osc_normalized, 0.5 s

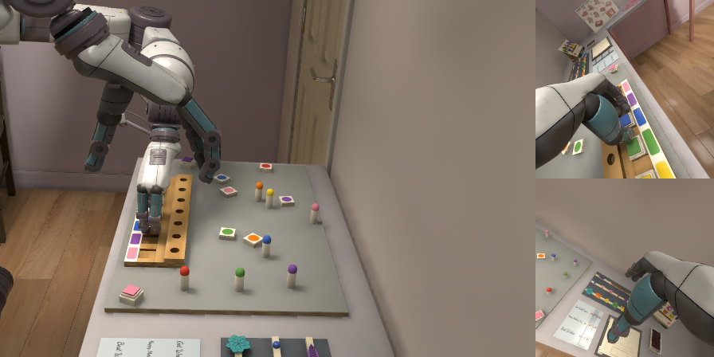R 616 -560 389, 0 0 -100, 100 0 0, 119, tips 21 -14 152, 30 130 154, 6 130 155. L 573 -123 46, 0 1 -100, 1 100 1, 37, tips 21 -28 153, 34 -85 155, 9 -85 155. Base. Camera 691 -1271 722, 10 89 -44, 99 -7 8

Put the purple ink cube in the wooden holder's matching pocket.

[0.000, 0.000, 0.000, 0.000, 0.000, 0.000, -1.00, 0.000, 0.000, 0.000, 0.000, 0.000, 0.000, 0.000, 0.000, 0.000, 0.017, 0.114, 0.184, 0.000, -0.001, 0.097, 0.31, 0.005, -0.017, 0.000, 0.000, 0.000, 0.000, 0.000, 0.000, 0.000, 0.000, 0.000, 0.000]
